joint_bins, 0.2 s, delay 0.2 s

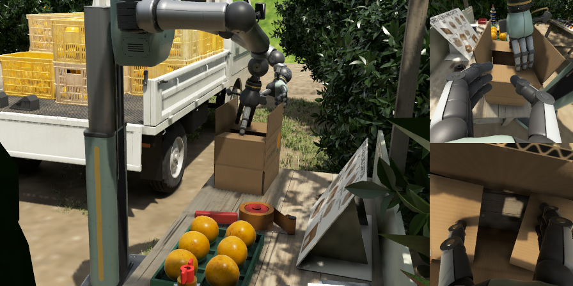R joints 93 13 -112 97 -70 11 81, 431 -29 213, -20 0 -98, -4 100 0, 126, tips 0 -75 145, 23 73 147, 0 73 147, -23 73 147. L joints 75 50 -102 79 -32 60 125, 532 139 279, -19 -92 -34, -98 21 0, 32, tips 0 26 145, 23 -23 146, 0 -24 146, -23 -24 147. Torso joints 863. Base. Camera 534 -1872 683, -11 95 -28, 99 12 3

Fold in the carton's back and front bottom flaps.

128 128 128 129 128 128 129 255 128 128 128 128 128 128 128 128 128 128 128 128 128 112 130 111 127 131 131 65 128 128 128 128 128 128 128 128 128 128 128 128 128 128 128 128
